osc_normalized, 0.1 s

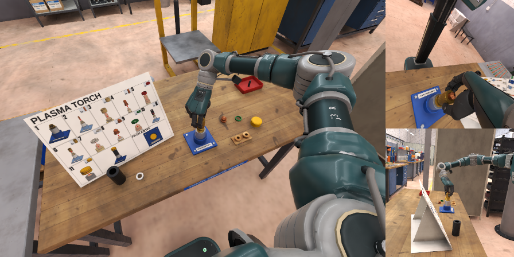R 503 -236 139, 0 -1 -100, -65 76 -1, 25, tips 14 26 124, 23 67 125, 6 66 125, -9 40 58, -21 40 53. Base. Head -24 53. Camera 123 -35 659, 55 -24 -80, -40 -92 0

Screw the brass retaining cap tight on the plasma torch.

[0.001, -0.002, -0.001, -0.004, 0.002, -0.305, 0.78, 0.000, 0.000, 0.000, 0.000, 0.000, 0.000, 0.000, 0.000, 0.000, -0.003, 0.005, -0.006, 0.000, 0.000, 0.000, 0.000, 0.000, 0.000, 0.000, 0.000]
